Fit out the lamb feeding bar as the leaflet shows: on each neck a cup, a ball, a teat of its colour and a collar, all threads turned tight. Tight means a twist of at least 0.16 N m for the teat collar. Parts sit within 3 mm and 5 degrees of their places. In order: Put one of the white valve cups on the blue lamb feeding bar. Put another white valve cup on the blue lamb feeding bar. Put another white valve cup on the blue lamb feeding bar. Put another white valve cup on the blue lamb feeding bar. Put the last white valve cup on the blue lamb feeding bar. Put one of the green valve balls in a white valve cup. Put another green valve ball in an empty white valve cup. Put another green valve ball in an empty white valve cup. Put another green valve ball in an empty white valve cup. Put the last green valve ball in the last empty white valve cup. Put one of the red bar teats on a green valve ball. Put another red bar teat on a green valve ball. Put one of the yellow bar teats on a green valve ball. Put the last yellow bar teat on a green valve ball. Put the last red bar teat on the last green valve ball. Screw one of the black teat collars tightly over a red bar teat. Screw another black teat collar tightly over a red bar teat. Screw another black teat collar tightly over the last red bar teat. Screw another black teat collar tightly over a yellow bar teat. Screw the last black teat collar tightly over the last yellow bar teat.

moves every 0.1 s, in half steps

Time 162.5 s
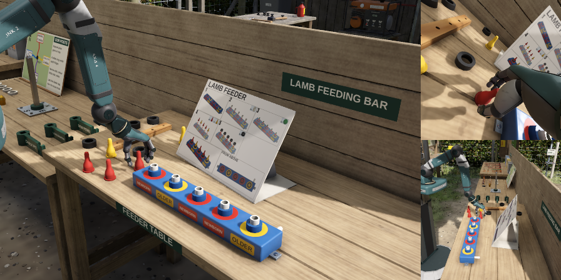C524 R441662574500600500581501559046t515516624i524578626m506575626e403523542

R500522500t500504500i500494500m500494500
R498512498t500504500i500494500m500494500
Rt500504500i500494500m500494500
R500500500t500504500i500494500m500494500
Rt500504500i500494500m500494500
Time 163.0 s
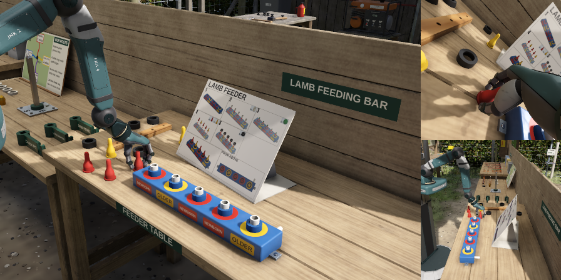C524 R441665574500600500581500559030t516522624i524569626m506566626e404526543

Rt499504500i500494500m500494500
Rt499501500i500494500m500498499
Rt499500500i500494500
Ri500494500
Rt501506499i499498499m500497499
